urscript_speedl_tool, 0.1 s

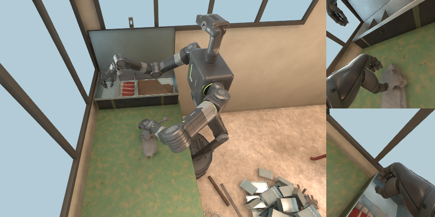R -396 869 935, -7 100 -2, -95 -7 -30, 17, tips 15 31 124, 21 63 125, 4 63 125, -13 63 122, -27 65 110. L -109 1038 672, -5 100 7, 60 9 -80, 51, tips 15 -13 124, 21 -78 126, 4 -80 125, -12 -80 122, -27 -80 109. Base. Camera 1933, 0 77 64, 100 0 0

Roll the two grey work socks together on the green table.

speedl(in_tool([0.000, 0.000, 0.000, 0.00, 0.00, 0.00]), a=5) # right
rq_move(209) # right
set_thumb([0.000, 0.000, 0.000]) # right
set_index([0.000, 0.000, 0.000]) # right
set_middle([0.000, 0.000, 0.000]) # right
set_ring([0.000, 0.000, 0.000]) # right
set_little([0.000, 0.000, 0.000]) # right
speedl(in_tool([0.005, 0.085, 0.054, 0.08, -0.01, -0.15]), a=5) # left
rq_move(147) # left
set_thumb([0.000, -0.090, -0.010]) # left
set_index([0.000, 0.051, -0.010]) # left
set_middle([0.000, 0.029, -0.010]) # left
set_ring([0.000, 0.000, 0.000]) # left
set_little([0.000, 0.000, 0.000]) # left
set_base([0.000, 0.000, 0.00])
